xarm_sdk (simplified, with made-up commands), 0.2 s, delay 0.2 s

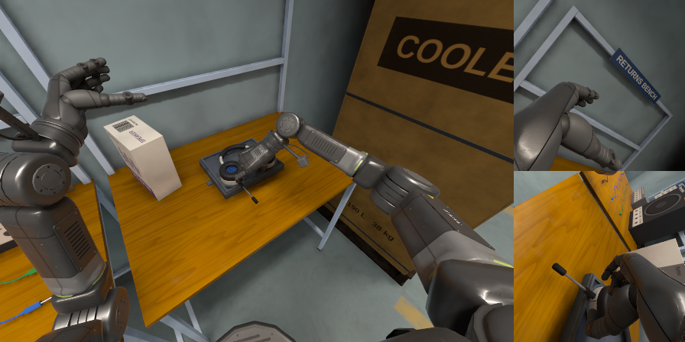R 535 -96 97, 29 15 -94, -34 94 4, 33, tips 15 14 114, 15 81 114, 6 44 72, -10 40 63, -21 39 57. L 514 151 436, 66 -75 -1, -72 -62 -31, 96, tips 15 12 123, 21 -106 124, 4 -106 125, -13 -107 122, -28 -104 102. Base. Camera 79 -18 576, 70 -16 -70, -22 -98 0
right.set_servo_cartesian([535.5, -95.9, 97.1, 177.6, 19.0, -161.0])
right.set_gripper_position(296)
right.move_thumb(14.7, 13.7, 113.7)
right.move_index(14.9, 80.7, 114.0)
right.move_middle(6.1, 43.6, 72.0)
right.move_ring(-9.6, 39.9, 62.5)
right.move_little(-21.4, 39.4, 56.8)
left.set_servo_cartesian([514.1, 150.7, 436.0, -92.1, -72.1, -136.9])
left.set_gripper_position(850)
left.move_thumb(15.0, 12.0, 123.1)
left.move_index(21.1, -105.6, 124.2)
left.move_middle(4.0, -106.2, 125.3)
left.move_ring(-12.6, -106.9, 121.5)
left.move_little(-28.1, -104.4, 102.2)
base.move(0.0, 0.0, 0.0)

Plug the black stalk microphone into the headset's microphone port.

right.set_servo_cartesian([538.8, -174.4, 137.1, 177.5, 18.9, -161.0])
right.set_gripper_position(542)
right.move_thumb(15.7, -5.3, 124.7)
right.move_index(14.7, 99.2, 125.7)
right.move_middle(5.8, 43.9, 73.5)
right.move_ring(-9.6, 39.8, 65.4)
right.move_little(-21.3, 39.0, 58.6)
left.set_servo_cartesian([514.1, 150.0, 435.9, -92.2, -72.1, -136.8])
